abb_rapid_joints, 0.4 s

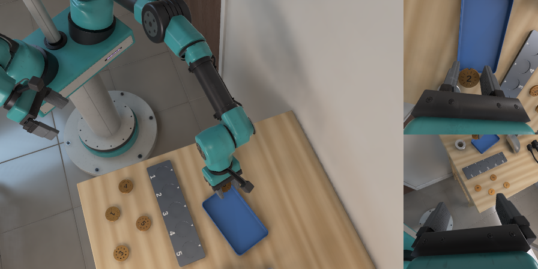R joints -14 -6 139 -24 9 160, 456 -223 288, 63 35 -69, 67 -70 25, 94. L joints -12 68 42 158 -52 5, 861 -14 80, 37 -10 -93, -24 -97 1, 44. Camera 1029 -270 1116, -30 29 -91, 73 68 -2
T_ROB_R: MoveAbsJ [-14.2,-6.1,138.6,-23.9,8.8,160.0], vmax, fine, tool0;
T_ROB_R: g_MoveTo 94.0;
T_ROB_L: MoveAbsJ [-11.6,68.2,42.4,158.1,-52.3,4.9], vmax, fine, tool0;
T_ROB_L: g_MoveTo 43.8;

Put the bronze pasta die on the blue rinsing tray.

T_ROB_R: MoveAbsJ [-14.2,-6.1,138.5,-23.7,8.8,159.8], vmax, fine, tool0;
T_ROB_L: MoveAbsJ [-12.3,79.9,22.0,160.6,-59.7,0.3], vmax, fine, tool0;
T_ROB_L: g_MoveTo 33.9;
